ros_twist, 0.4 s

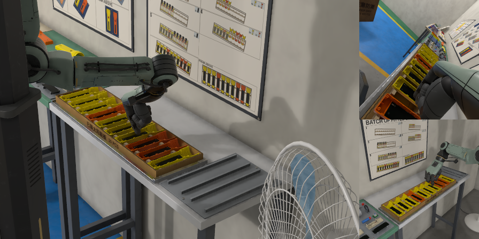R 346 -165 41, 10 -5 -99, 53 85 1, 0, tips 27 53 96, 23 57 148, 8 53 90, -14 48 80. Base. Camera -1047 -807 870, 83 31 -46, 36 -93 2

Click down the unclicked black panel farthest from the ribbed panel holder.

twist: {linear: {x: -0.003, y: -0.004, z: -0.046}, angular: {x: 0.00, y: 0.00, z: 0.00}}
gripper: {position: 0.000}
thumb: {thumb_x: 0.000, thumb_y: 0.000, thumb_z: 0.000}
index: {index_x: -0.001, index_y: -0.001, index_z: 0.000}
middle: {middle_x: 0.000, middle_y: 0.000, middle_z: 0.000}
ring: {ring_x: 0.000, ring_y: 0.000, ring_z: 0.000}
cmd_vel: {linear: {x: 0.000, y: 0.000}, angular: {z: 0.000}}
